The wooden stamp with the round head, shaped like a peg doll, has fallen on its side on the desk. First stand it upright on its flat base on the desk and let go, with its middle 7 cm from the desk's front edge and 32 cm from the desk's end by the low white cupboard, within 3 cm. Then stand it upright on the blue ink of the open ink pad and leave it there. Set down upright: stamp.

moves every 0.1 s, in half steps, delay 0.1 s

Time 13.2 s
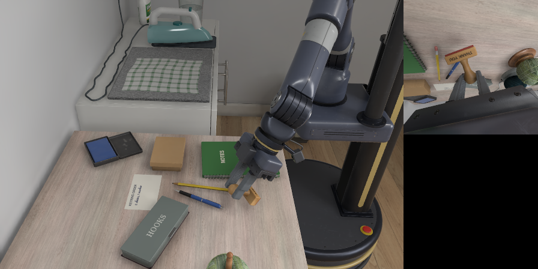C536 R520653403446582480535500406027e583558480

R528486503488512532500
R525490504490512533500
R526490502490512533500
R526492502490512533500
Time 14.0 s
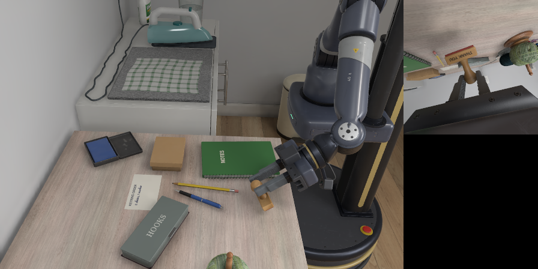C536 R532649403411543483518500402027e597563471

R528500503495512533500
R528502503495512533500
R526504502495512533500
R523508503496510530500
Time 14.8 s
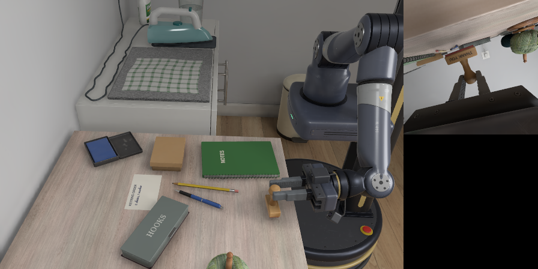C536 R542652403400504495505500400027e605581457

hold
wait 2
R499500502
R497500501
R496500503
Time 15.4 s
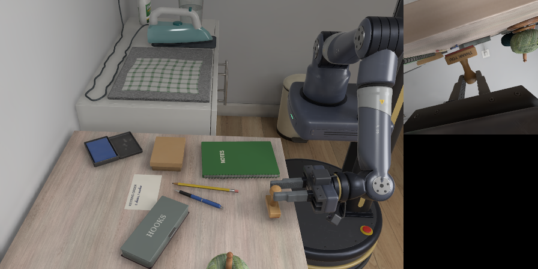C536 R542652403400504495505500400027e605582457

hold
hold
hold
R502510501496500500500
R503520499492500498500
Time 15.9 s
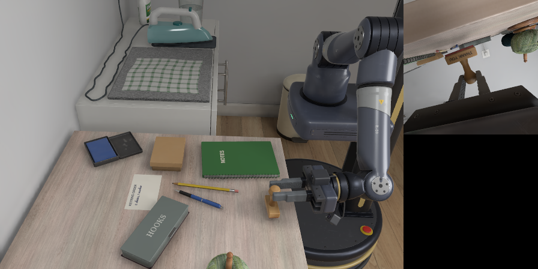C536 R542652404400504495505500400027e604581457

R501520498
R500514500496500498500
R499510502
R501506503
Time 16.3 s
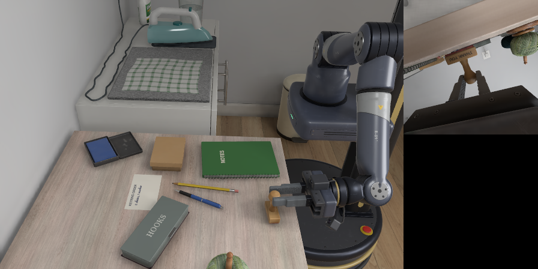C536 R542657403400505495505496400027e604585455

hold
R499502502
hold
hold
R499502502500500500514
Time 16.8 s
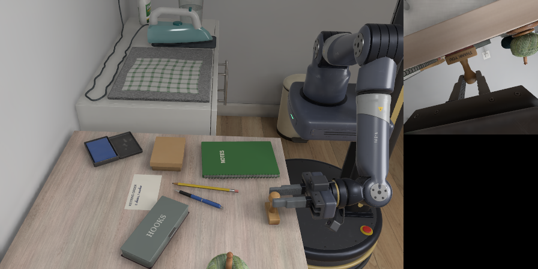C536 R542657403400504495505496400027e604585455

hold
hold
hold
R505498503500502496515
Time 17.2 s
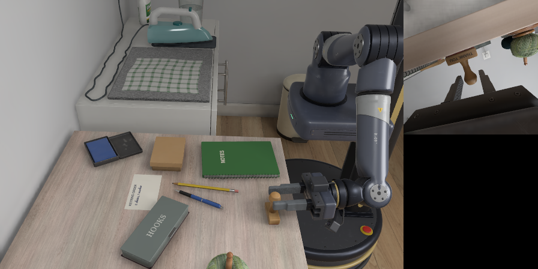C536 R542657403400504495505496400041e604585455

R514498503500504491500
R521498502501506485500
R521496502501510476500
R517494502502512470500
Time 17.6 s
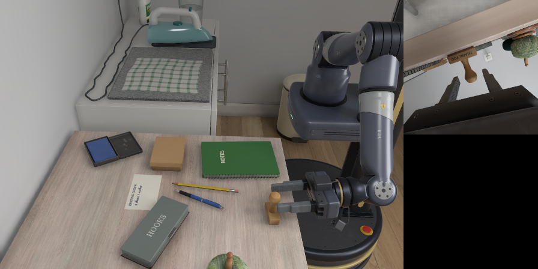C536 R545657403401513499501496400056e607582457

R513492500503512468500
R512492499500512469500
R510492498500512469500
R507490499498512468500
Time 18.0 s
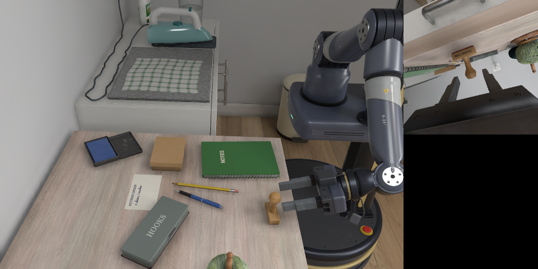C536 R548656403407536508491498400056e606575460

R505490498498512468500
R505488498497510470500
R504490500497508474500
R503490499496508480500
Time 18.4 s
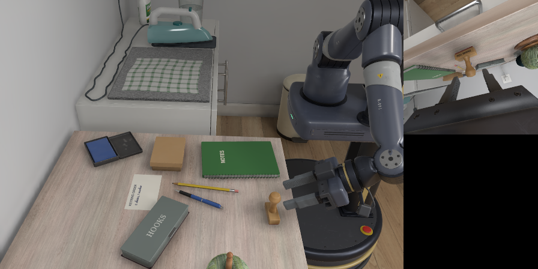C536 R550654402418556514482499402056e603571463

R500494500498506486500
R499496502498504490500
hold
hold
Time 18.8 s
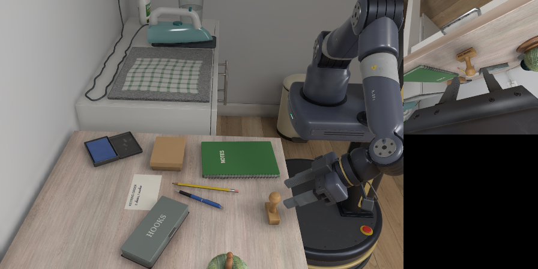C536 R550653402425564516478500402056e602570464

hold
R489508504
R479516507
R470522510
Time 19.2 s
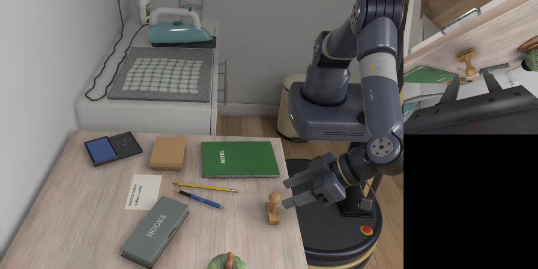C536 R548655403425564516478500402056e601571464

R469524509502498501500
R474522507
R481516506
R487510504
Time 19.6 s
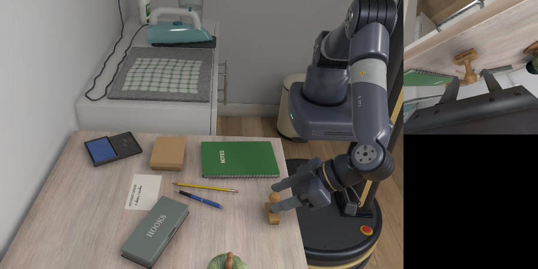C536 R542659404425564516479501402056e598573463

R489506504
hold
hold
R502498501498500499460
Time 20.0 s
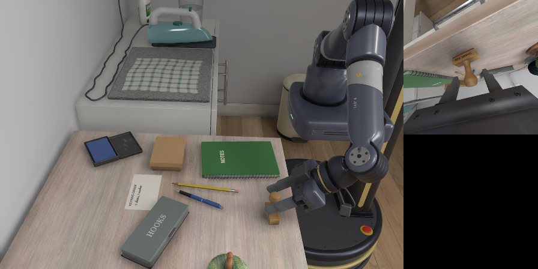C536 R541660404425564516479500402056e597573463

R502498501498500499460
R499500502500500500460
R499500502500500500460
R499498502500500500464
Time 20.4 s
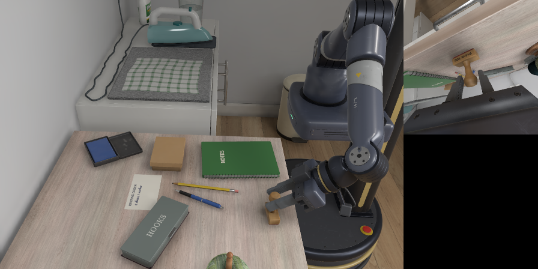C536 R541660404425564516479500402028e597573463

hold
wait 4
R502498501
hold
hold
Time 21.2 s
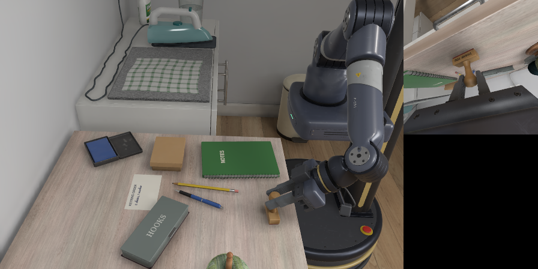C536 R541660404425564516479500402026e597573463

hold
R490476506
R477452515
R451440527500496500500
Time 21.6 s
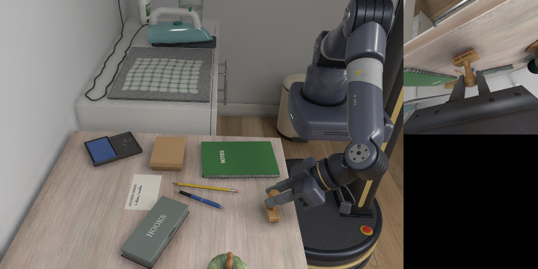C536 R539655405425564516479500402026e596570465

R428444538500494500500
R412450546500494500500
R406460549500494500500
R404472548500494500500
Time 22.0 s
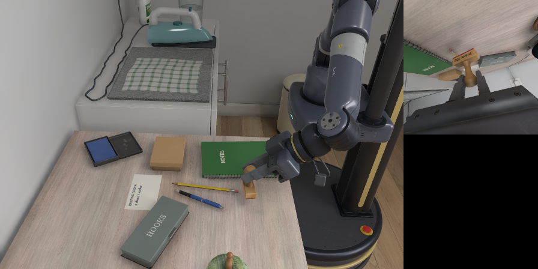C536 R521645414424564513484500401026e589561474

R406480549500494500500
R403484550500494500500
R403486550499494502500
R403490550499494502500
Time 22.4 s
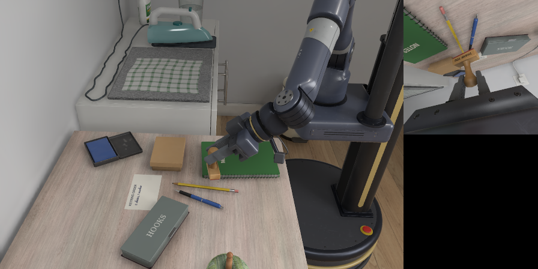C536 R500642425424564509488500401026e579558482

R403494550500494500500
R401496551500494500500
R404498548500494500500
R402500549499492502500
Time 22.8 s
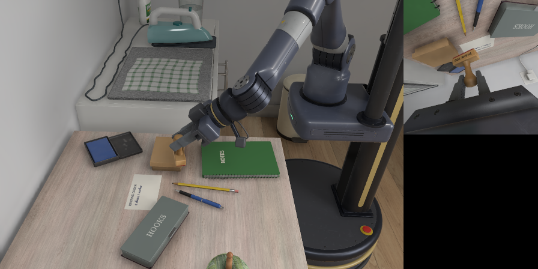C536 R479641436424565506493501400026e569558488

R403504550499492502500
R405504551500494500500
R402506552500494500500
R404510548499494502500
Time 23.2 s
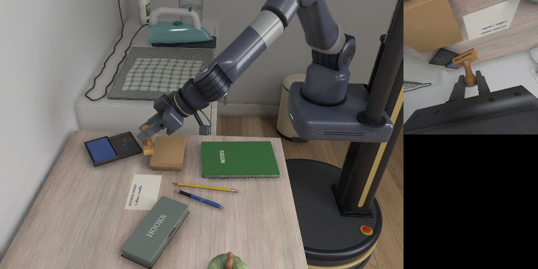C536 R458643447424565502498501400026e558562494

R403512550499494502500
R406516549500494500500
R410518546500494500500
R419522542499494502500
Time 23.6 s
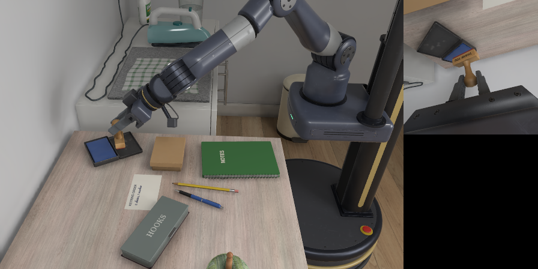C536 R437647458424565499502501400026e546571498

R433522536499494502500
R453520526
R472514515
R487506507
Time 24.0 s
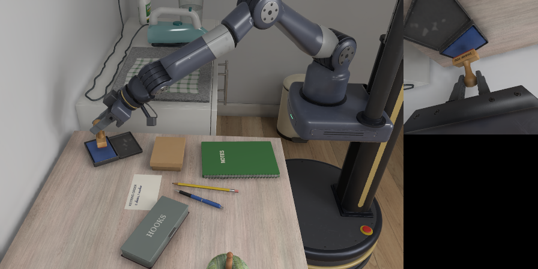C536 R425652463424564496505500400026e539579501

hold
hold
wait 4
R504496502
hold
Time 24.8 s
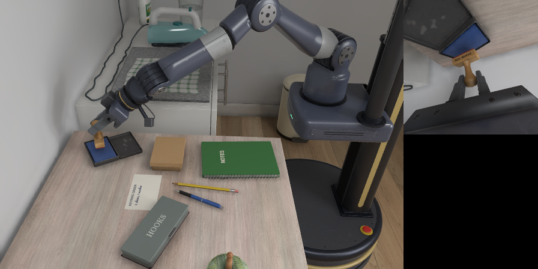C536 R425652463424564496505500400026e539579501

hold
hold
R503510499
R503522495
R503524495497500501500
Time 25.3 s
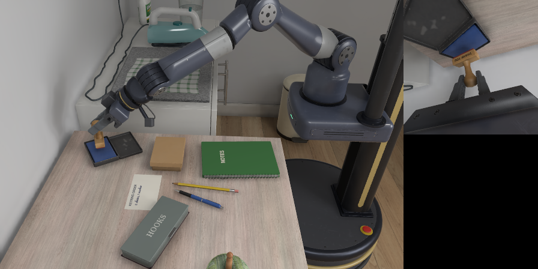C536 R425654463424564496505500400026e538581500

R504518497
R504512502
R502508501
hold
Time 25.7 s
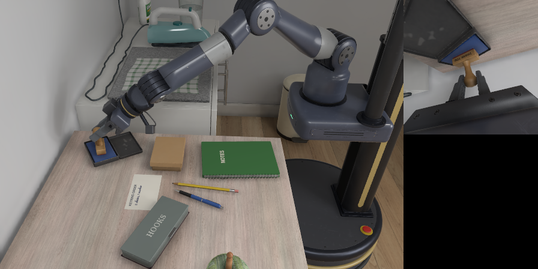C536 R425657462423564496505499400026e538582500

hold
hold
R501506503499500497514
hold
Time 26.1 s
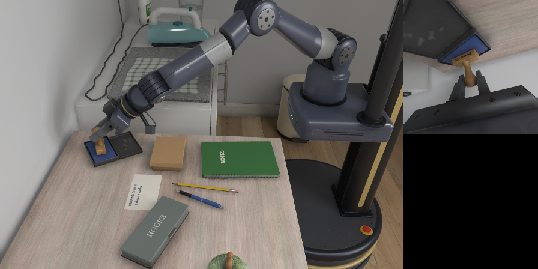C536 R425657462423564496505500400026e538582500

R501500503
R504494502499500502500
R510486503499500502530
R523472503
